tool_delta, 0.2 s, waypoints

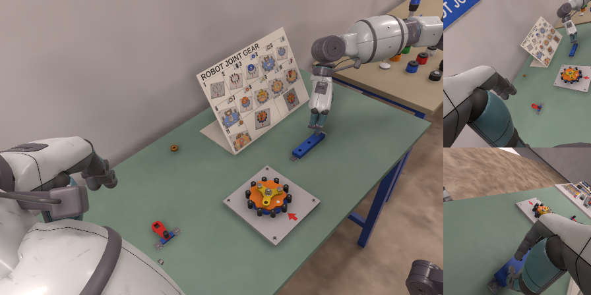R 260 760 846, 0 100 0, -40 -1 -92, 16, tips 22 33 153, 23 83 155, 9 55 93. L -195 341 229, 0 100 0, 8 0 -100, 119, tips 21 14 152, 30 -130 154, 6 -130 154. Base. Camera 820, -7 70 71, 100 9 0

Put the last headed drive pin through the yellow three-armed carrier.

R499498518500500500501t500500500i499500500m500500500 L499499501500501499500t500500500 B500500500
